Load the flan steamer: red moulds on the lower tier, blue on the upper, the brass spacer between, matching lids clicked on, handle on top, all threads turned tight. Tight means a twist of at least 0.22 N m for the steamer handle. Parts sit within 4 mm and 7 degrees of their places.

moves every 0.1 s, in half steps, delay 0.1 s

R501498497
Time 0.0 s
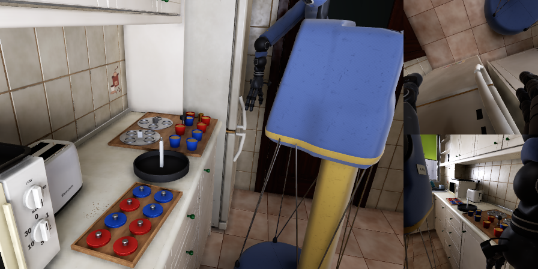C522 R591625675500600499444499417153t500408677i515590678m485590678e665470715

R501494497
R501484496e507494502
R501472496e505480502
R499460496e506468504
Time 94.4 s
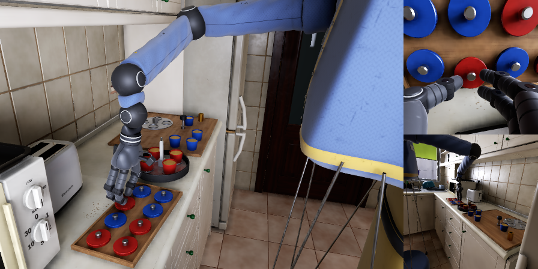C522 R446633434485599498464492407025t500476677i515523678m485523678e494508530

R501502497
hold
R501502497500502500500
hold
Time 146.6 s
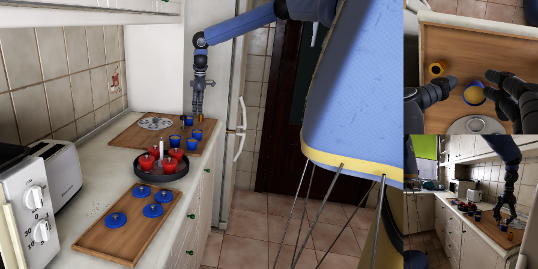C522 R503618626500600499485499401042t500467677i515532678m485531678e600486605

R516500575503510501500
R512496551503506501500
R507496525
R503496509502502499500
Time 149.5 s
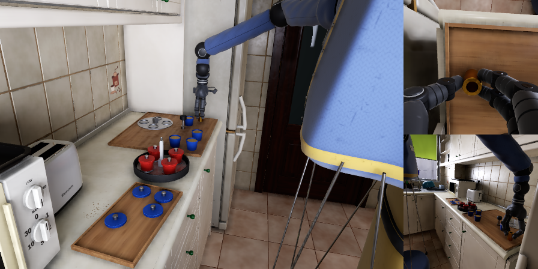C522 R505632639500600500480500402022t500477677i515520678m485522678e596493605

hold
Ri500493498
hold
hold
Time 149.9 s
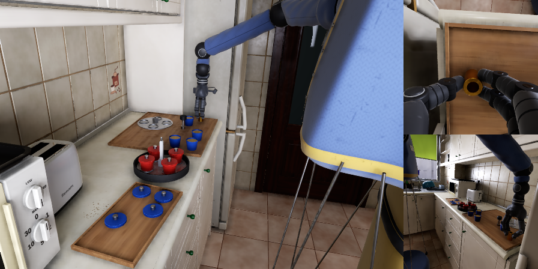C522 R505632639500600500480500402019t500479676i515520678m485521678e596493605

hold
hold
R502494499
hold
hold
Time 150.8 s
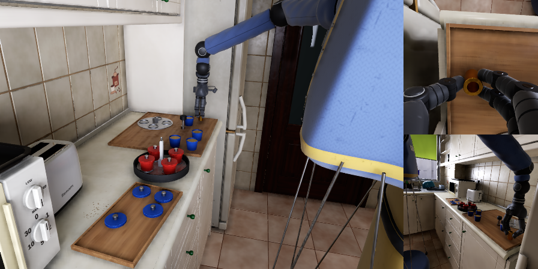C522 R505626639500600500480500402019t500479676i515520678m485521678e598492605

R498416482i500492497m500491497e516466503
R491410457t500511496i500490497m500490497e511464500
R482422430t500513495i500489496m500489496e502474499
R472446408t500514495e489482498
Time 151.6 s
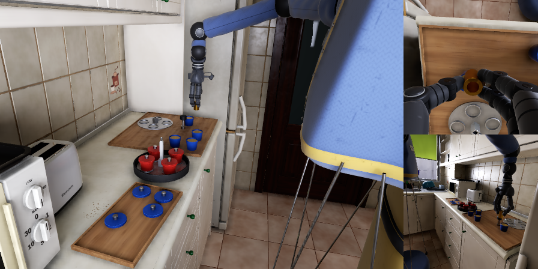C522 R497607610500600501480501402019t500479676i515520678m485520678e599482605

R470484392498498501500e466496495
R470484390e459498493
R470484390e459498493
R470486390e454498491
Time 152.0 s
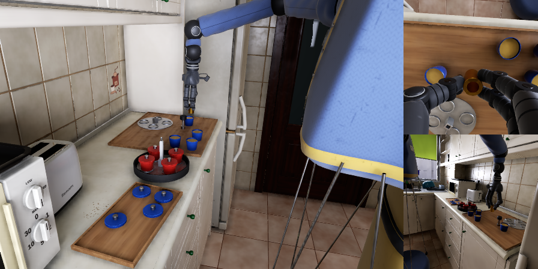C522 R491605588500600501480501402019t500479676i515520678m485520678e591481603

R470486390e447498489
R470486392e445500488
R470486390e442494485
R470488392
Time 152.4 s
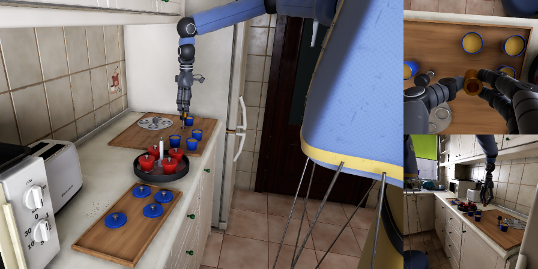C522 R484603566500600501480501402018t500479676i515520678m485520678e579479601

R468484392
R470484390
R470486392e429496472
R470484390e428494470
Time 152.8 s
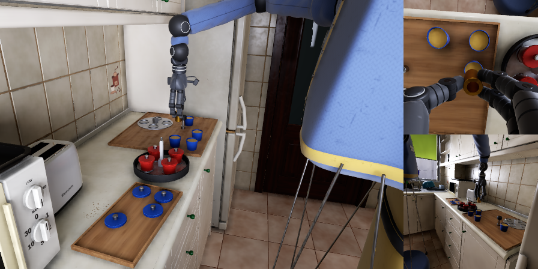C522 R478600543500600501480501402018t500479676i515520678m485520678e565478595

R470484392e427490466
R470486390e419468456
R470486392e419466452
R470484392e424482453
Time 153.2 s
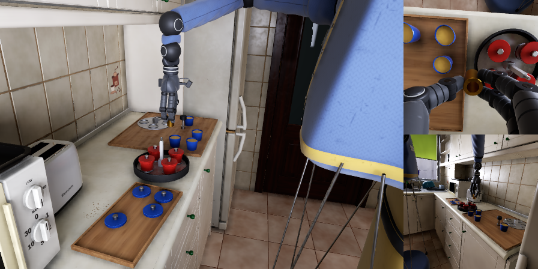C522 R472598521500600501480501402018t500479676i515520678m485520678e547473586

R470486392e426496452
R473486399e433500456
R476488409e440502457
R482490432e456502467
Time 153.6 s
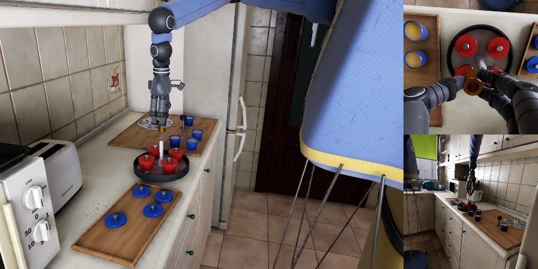C522 R466596501500600501480501402018t500479676i515520678m485520678e532471575

R488492453e474504481
R496494478e492504494
Re501502502
R501498497498500501500
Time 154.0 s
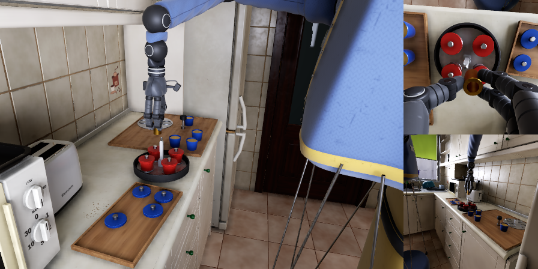C522 R464595495500600501480501402018t500479676i515520678m485520678e528471572

hold
R502498499
R511502507
R520506514
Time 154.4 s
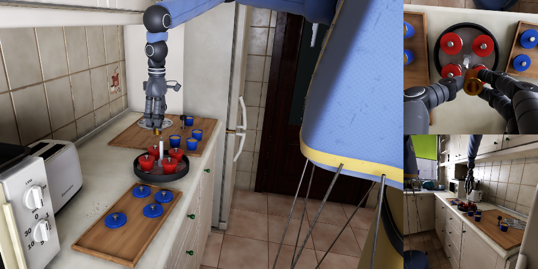C522 R465596496500600500480500402018t500479676i515520678m485520678e529471573

R520514514501500502500
R513522506
R506524500
R501522497
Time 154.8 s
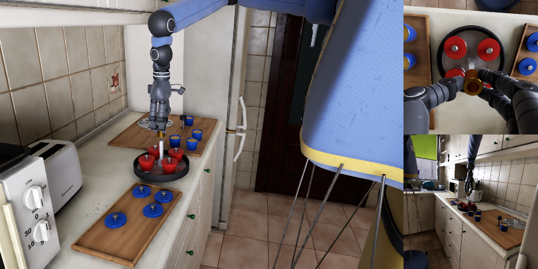C522 R467600498499600500480500402018t500479676i515520678m485520678e531475575

R501518496
R501518496
R501516497
R502514499e497506497
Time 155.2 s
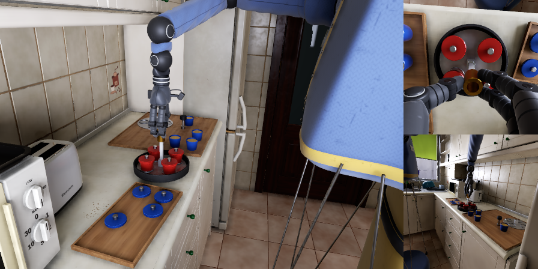C522 R467605498499600500481500402018t500479676i515520678m485520678e531478575

R502508499e500504500
hold
hold
hold
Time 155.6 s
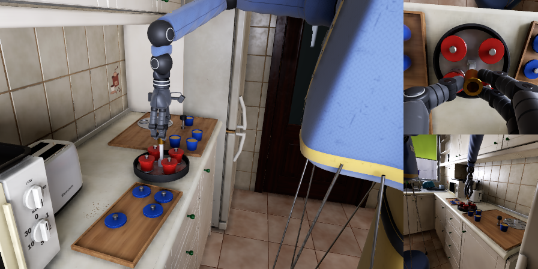C522 R467606498499600500481500402018t500479676i515520678m485520678e530478575

R501510496
R501526497
R501546497
R501556497
R503556497e492538496
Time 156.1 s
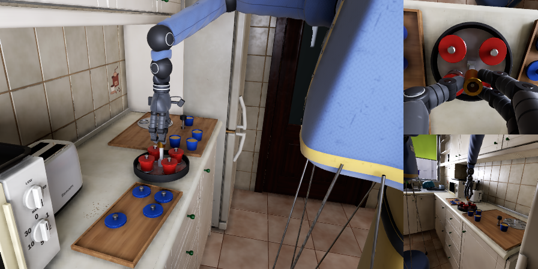C522 R467613498499600500480500402018t500479676i515520678m485520678e529484575

R503546497e495530498
R501532496e494524496
R501520497
R501506497
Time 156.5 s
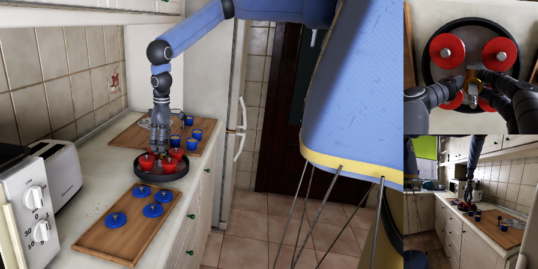C522 R467622498499600500481500402018t500479676i515520678m485520678e528488574

Rt500511497i500490497m500491497
Rt500511496
hold
Rt500509497i500492498m500493498
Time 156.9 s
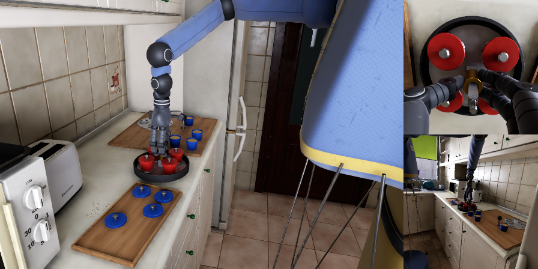C522 R467623498499600500481500402019t500479676i515520678m485520678e528489574

Rt500503499i500497499m500498499
Rt500499500i500501500m500501500
Rt500498500i500502500m500502500
Rt500497500i500503500m500503500
Rt500496500i500504500m500504500
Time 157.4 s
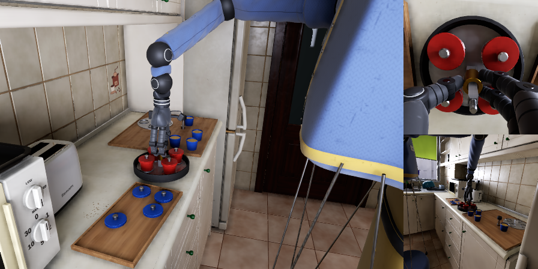C522 R467623498499600500481500402025t500476677i515523678m485523678e528489574

Rt500493500i500507500m500507500
Ri500505500m500505500
hold
Rt500499500
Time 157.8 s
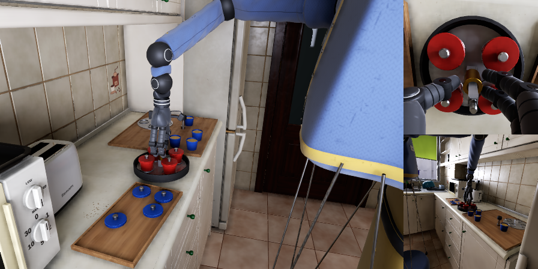C522 R467623498499600500481500402036t500470677i515528678m485528678e528489574

R501496496
R501482496
R501462497
R501432497
R504410499e515442507
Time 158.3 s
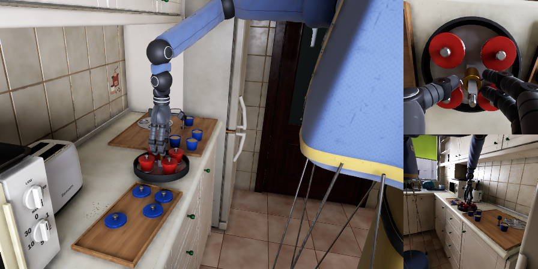C522 R467618498499600500480500402036t500470677i515528678m485528678e529485575

R501396515
R503400533500502500500
R504430564501510504500
R505468594503516508500e575488550
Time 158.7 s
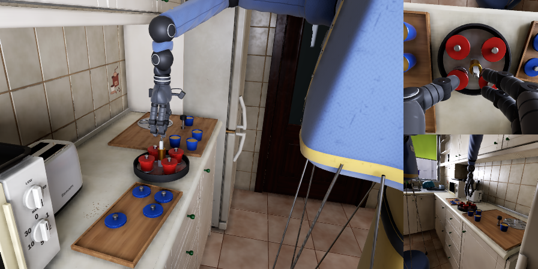C522 R467598503498600500479499402036t500470677i515528678m485529678e538473580

R506500608503518509500e577502549
R505516611503518509500
R506524606505516509500
R504524607505516509500
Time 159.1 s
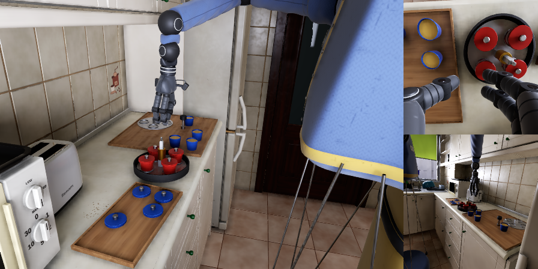C522 R468600529491600503466499406036t500470677i515528678m485529678e553475590

R506526606505516509500e568524536
R504526609505516509500e564520531
R497524607506516511500e555520525
R491524607506516511500e548524521
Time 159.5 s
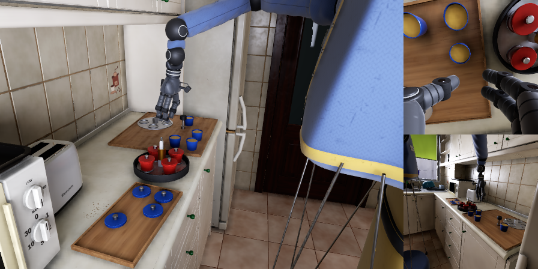C522 R468606552486599507455500411036t500470677i515528678m485529678e566479596

R484524605505516509500e535522515
R476524602505516509500e525522510
R469524598508516510500e513526506
R462522598508516510500e503526503
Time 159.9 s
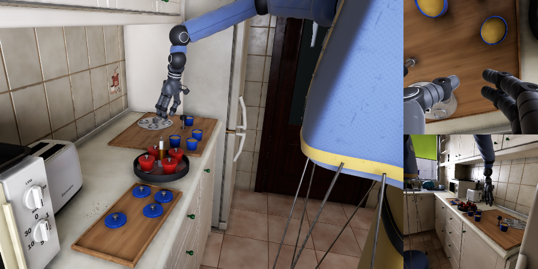C522 R463611574481597512445499416036t500470677i515528678m485529678e572483598

R461522599507516508500e496522499
R460522597507516508500e490522497
R458522598508516510500e483524495
R458520598508516510500
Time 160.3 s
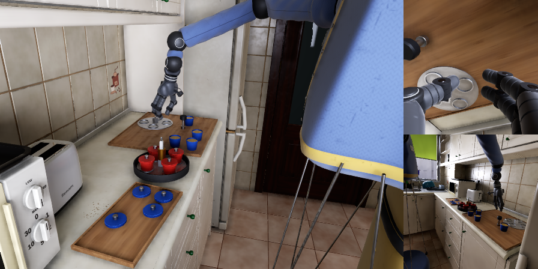C522 R454617596477596518436499423036t500470677i515528678m485529678e570487598

R462520592509516507500
R465518582509514507500
R473512561506510506500
R483506536504506505500
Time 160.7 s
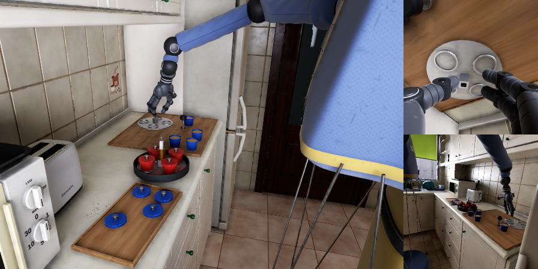C522 R447621612476594524429500430036t500470677i515528678m485529678e566491597

R490500514
hold
hold
hold
